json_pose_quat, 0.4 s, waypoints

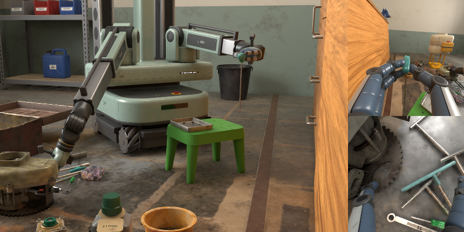R 507 -634 25, -15 -42 -90, -98 19 8, 126, tips 0 -69 147, 12 102 130, -12 102 130. L 659 103 468, 64 -77 0, -77 -64 0, 5, tips 0 13 145, 12 -10 145, -12 -8 146. Camera 1989 -900 585, -87 45 -21, 46 89 0
{"right": {"position": [0.507, -0.634, 0.025], "rotation": [0.199, 0.628, -0.744, 0.113], "gripper": 0.126, "thumb": [0.000, -0.069, 0.147], "index": [0.012, 0.102, 0.130], "middle": [-0.012, 0.102, 0.130]}, "left": {"position": [0.659, 0.103, 0.468], "rotation": [0.299, 0.640, -0.298, 0.642], "gripper": 0.005, "thumb": [0.000, 0.013, 0.145], "index": [0.012, -0.010, 0.145], "middle": [-0.012, -0.008, 0.146]}}

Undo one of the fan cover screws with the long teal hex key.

{"right": {"position": [0.498, -0.642, 0.025], "rotation": [0.200, 0.648, -0.728, 0.100], "thumb": [0.000, -0.078, 0.144], "index": [0.012, 0.101, 0.130], "middle": [-0.012, 0.102, 0.129]}, "left": {"rotation": [0.300, 0.641, -0.296, 0.642], "gripper": 0.000, "thumb": [0.000, -0.004, 0.137], "index": [0.012, 0.006, 0.137], "middle": [-0.012, 0.007, 0.138]}}
